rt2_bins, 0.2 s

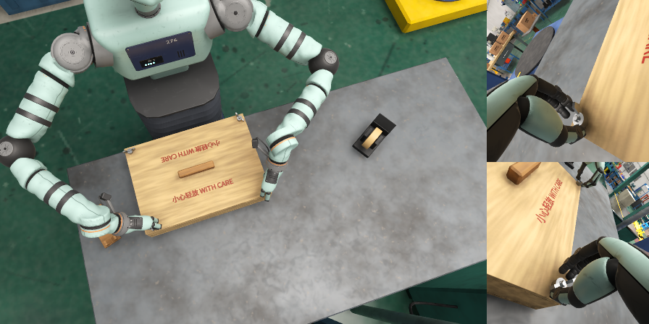R 520 -200 949, -1 0 -100, 29 96 0, 21, tips 12 22 105, 18 56 106, 4 56 105. L 524 185 949, 0 0 -100, -85 52 0, 21, tips 12 -22 104, 18 -56 106, 3 -56 105. Base. Camera 766 16 2091, -29 11 -95, 31 95 1

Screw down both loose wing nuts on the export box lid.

0 128 129 129 127 127 103 194 128 128 128 128 128 128 128 128 128 128 128 129 128 128 101 192 128 127 128 128 129 127 128 128 128 128 128 128
